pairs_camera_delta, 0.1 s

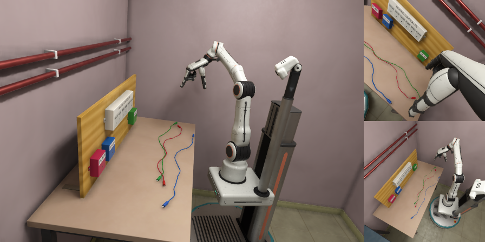R 76 -240 1697, -12 92 36, -98 -5 -18, 97, tips 21 -16 175, 22 143 178, 9 62 105, -14 57 94, -30 56 85. Base. Camera 757, 12 -92 -37

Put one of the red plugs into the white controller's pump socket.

position x=-3 y=+0 z=+0 rotation rx=-2.2 ry=+1.3 rz=+0.2 grip=-6 thumb thumb_x=+0 thumb_y=+4 thumb_z=+1 index index_x=+0 index_y=-3 index_z=+0 middle middle_x=+0 middle_y=+0 middle_z=+0 ring ring_x=+0 ring_y=-1 ring_z=+0 little little_x=+0 little_y=+0 little_z=+0
